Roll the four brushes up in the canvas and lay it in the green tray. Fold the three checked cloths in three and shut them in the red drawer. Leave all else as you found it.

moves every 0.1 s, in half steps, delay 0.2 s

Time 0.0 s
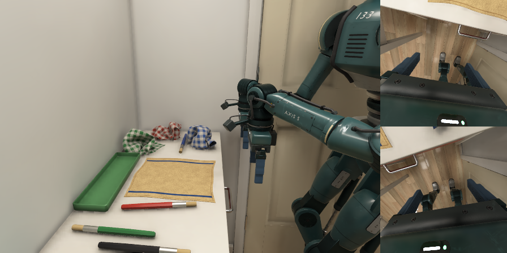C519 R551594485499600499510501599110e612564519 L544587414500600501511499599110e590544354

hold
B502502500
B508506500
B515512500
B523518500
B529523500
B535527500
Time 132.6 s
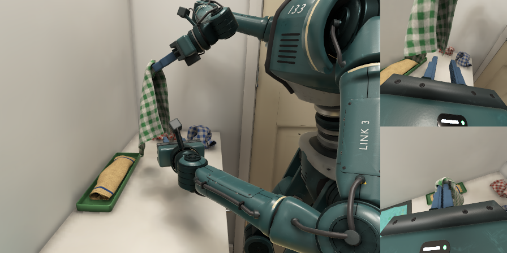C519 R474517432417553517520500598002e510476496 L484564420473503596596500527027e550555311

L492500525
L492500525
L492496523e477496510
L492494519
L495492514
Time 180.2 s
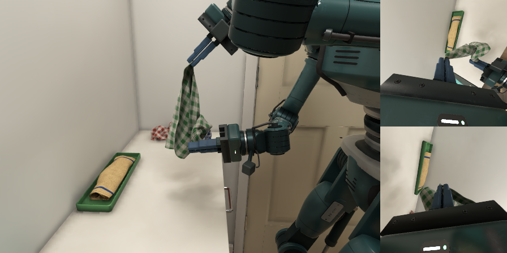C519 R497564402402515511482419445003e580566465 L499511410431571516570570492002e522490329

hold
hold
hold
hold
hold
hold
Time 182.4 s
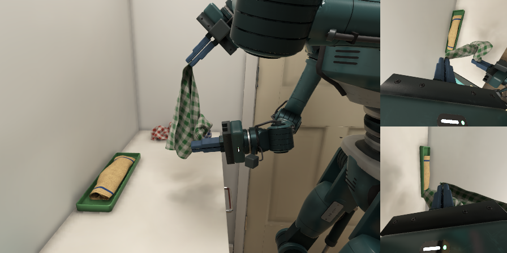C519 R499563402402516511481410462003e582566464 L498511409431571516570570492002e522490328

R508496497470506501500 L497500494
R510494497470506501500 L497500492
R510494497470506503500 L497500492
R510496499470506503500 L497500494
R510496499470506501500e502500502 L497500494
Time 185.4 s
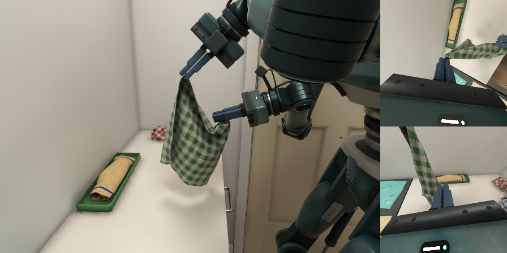C519 R514546412405530511506484598003e591570463 L495517395431571516570570492002e528495313

R495478532471510493500 L504520484499500490500
R493476535470510495500 L504520484499500488500
R492476537472510495500 L504520484499500488500
R492478537473510493500 L506520484499500488500
R491478535471510493500 L506522484499500488500
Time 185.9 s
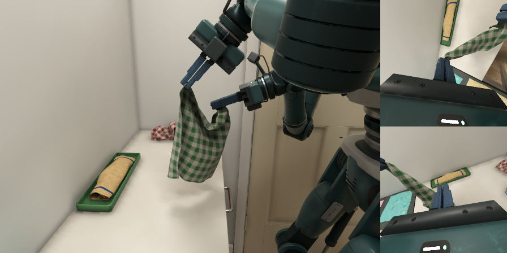C519 R513539420408537510515511598003e592570462 L495522391438577516576564491002e530497309

R489480535471510493500e489496489 L507522487499500490500
R487484533473510493500e480494498 L507522491
R487488529473510493500e480496494 L507522493
R488490525473510493500 L507522493
R488492523476510496500 L509520495
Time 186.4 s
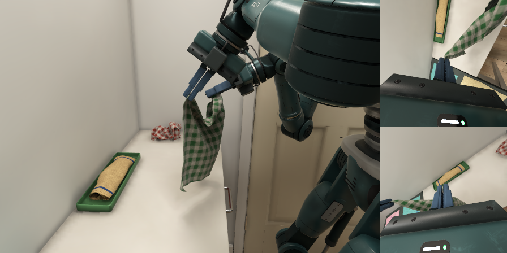C519 R510534430411545507526536590003e590569459 L497528388444581515581558491002e532499306

R488494517482508496500e490496495 L506516497
R493496513488504497500e485496507 L504510498
Re491498507
R500498502498500500500
L500500500
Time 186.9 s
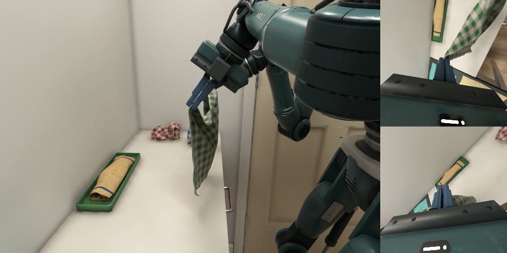C519 R507532435413550505533549581003e586568457 L499532386444581515581558491002e534502304

hold
hold
hold
hold
hold
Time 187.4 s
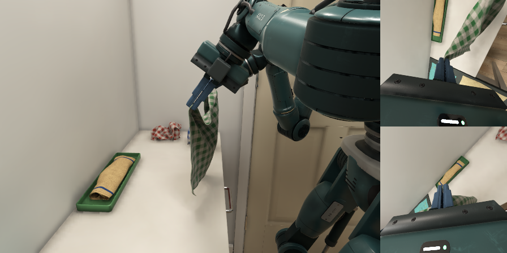C519 R507532435413550504533550580003e586568457 L499532386444581515581558491002e534502304

hold
hold
hold
hold
hold
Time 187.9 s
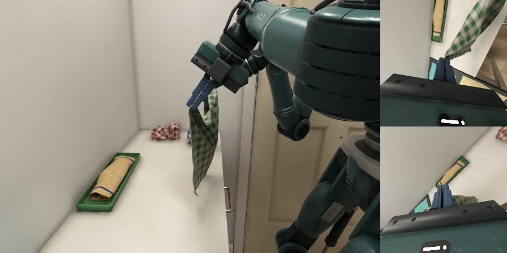C519 R507532435413550504533550580003e586568457 L499532386444581515581558491002e533502304

hold
hold
hold
hold
hold
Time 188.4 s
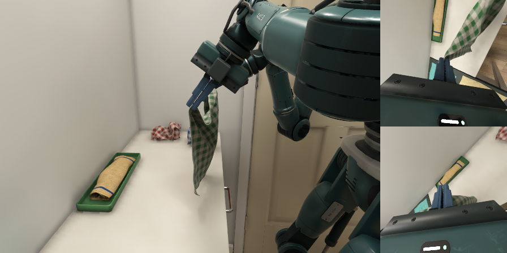C519 R507532435413550504533550580003e586568457 L499532386444581515581558491002e533502304

hold
hold
hold
R500500502498502500500 L498500498
R499500506496504498500 L498500496498498500500
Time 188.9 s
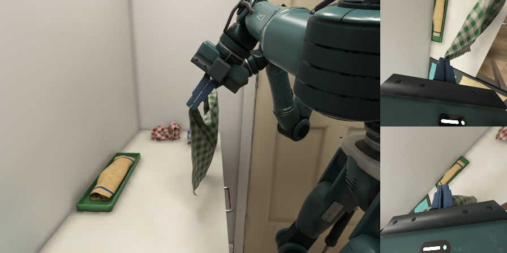C519 R507532435413550504533550580003e586568457 L499532386444581515581558491002e533502304

R499500508496504498500 L499500494
R497500508496504498500 L499498494498498502500
R497500506494504497500 L501498494
R497500506494506497500 L501500494498498500500
R499500506496506498500 L499502494498498500500
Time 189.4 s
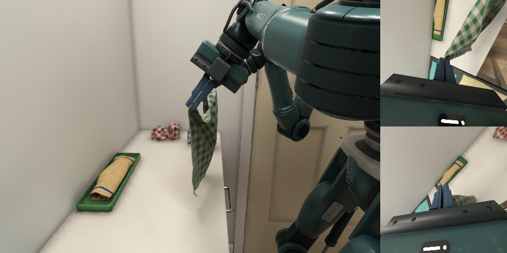C519 R507532437414552506536552578003e585568456 L498532385443581513581558491002e534502304

R499500508496504498500 L499502494
R497500508494504497500e493498505 L501500492498500502500
R497500506494504497500e489496511 L501500494496498502500
R497500508496504498500 L499500494
R497500508496504498500 L499500494498498500500
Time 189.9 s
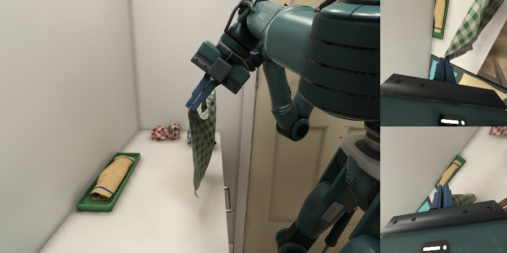C519 R506532438416554507541554573003e584567455 L498532383442581511581559491002e534501303

R499500506496506498500 L501500494
R499500506496506500500 L501500494498498500500
R497500508494504499500e494498503 L499500494
R497500508494504497500e489498509 L499500494498498502500
R499500508496504498500e492496499 L499500494
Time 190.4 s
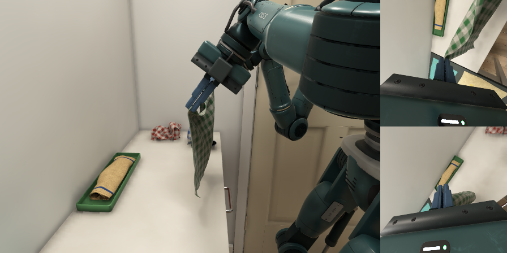C519 R506532440417555508545557569003e583566455 L498532382442581508581558491002e534501303

R499498506496504498500e499498486 L501500494
Re501498486 L500500496498500500500
hold
hold
hold
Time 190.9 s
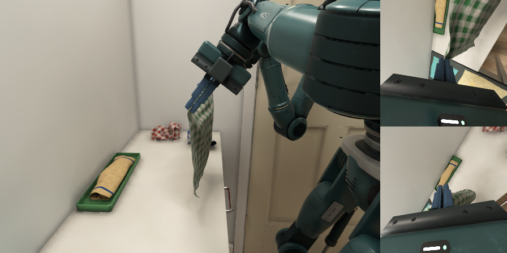C519 R505532442419557509548558566003e582566454 L498532380442581506580559491002e535501302

R500500500
hold
hold
hold
hold
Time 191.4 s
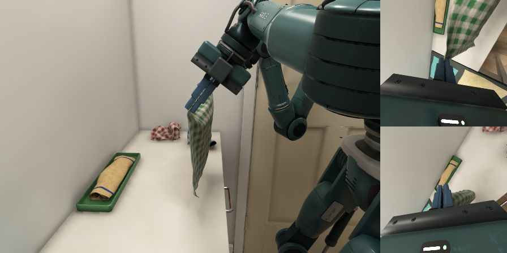C519 R505532442419557509548558566003e582566454 L498532380442581506580559491002e534501302

hold
hold
hold
hold
hold
hold
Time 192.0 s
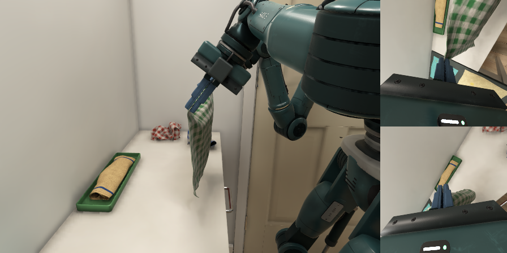C519 R505532442419557509548558566003e582566454 L498532380442581506580559491002e534501302

hold
hold
R500500502
R502500504 L498500496
R502500504 L499498494
R502500504 L501500494
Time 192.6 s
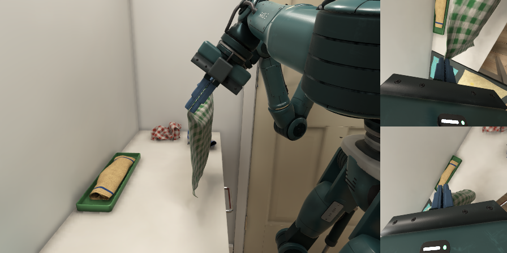C519 R505532442419557509548558566003e582566454 L498532380442581506580559491002e534501302

R500500504 L500500496
R499500506 L498500496
R499500506 L499500494
R502500504 L501500494
R502500504 L501500494
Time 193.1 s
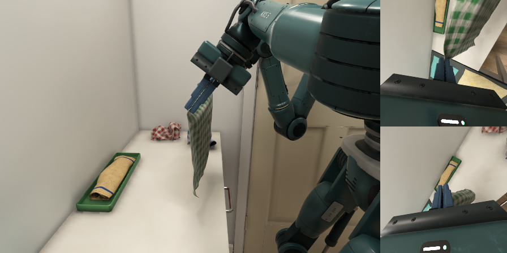C519 R505532443419557509548558566003e582566455 L498532379442581506580559491002e535501301

R501500506 L499500494
R500500498 L500500502
hold
R498500500
hold
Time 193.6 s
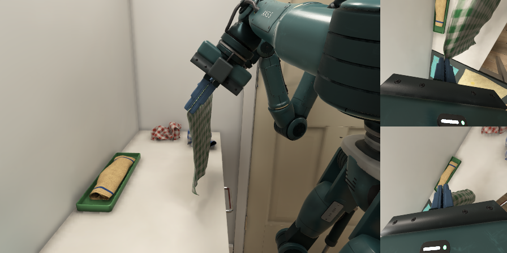C519 R506532444418557509548558566003e582566455 L498532378442581507580559491002e536501300

R500500500
hold
hold
hold
hold
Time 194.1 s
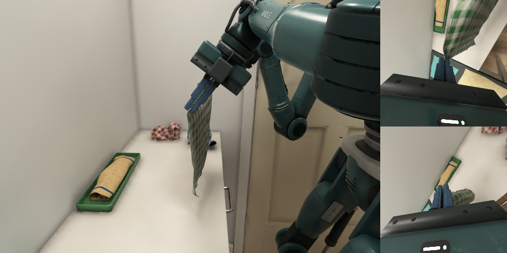C519 R505532444419557509548558566003e582566455 L498532378442581506580559491002e536501301

hold
hold
hold
hold
hold
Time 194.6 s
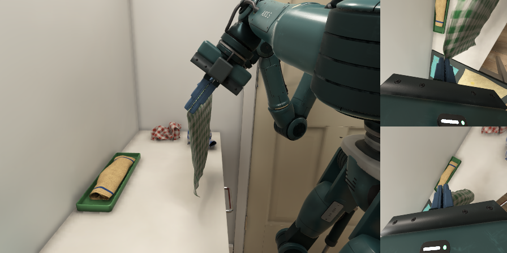C519 R505532444419557509548558566003e582566455 L498532378442581506580559491002e536501301

hold
hold
hold
hold
hold
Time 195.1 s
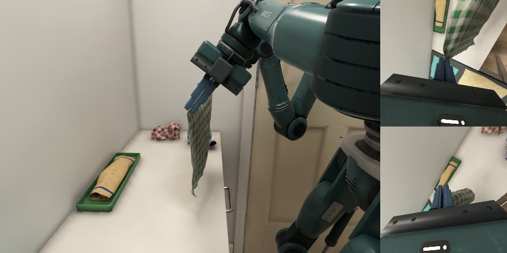C519 R505532444419557509548558566003e582566455 L498532378442581506580559491002e536501301

Re487498531 L498500500
Re473490568
Re466482583
R500500502e466476585
Re466470581
